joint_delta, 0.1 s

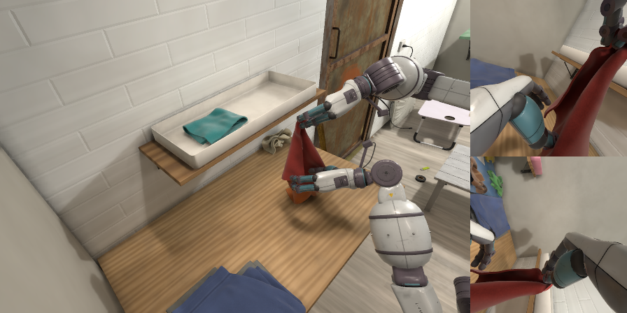R joints 111 50 -61 119 51 -49 -12, 794 -75 415, 83 0 -55, 20 93 30, 0, tips 20 50 154, 30 62 155, 7 62 154. L joints 67 11 -46 117 -23 -90 117, 783 -61 203, 75 -46 -47, -56 -82 -9, 68, tips 21 -14 153, 30 -102 155, 6 -102 155. Torso joints 374. Base. Camera 689 638 844, 36 -71 -61, -92 -37 -11

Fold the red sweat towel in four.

R501500500500501500498500t505536483i498477489m500489494 L500500500500500500500501t500500500i500500500m500500500 B500500500
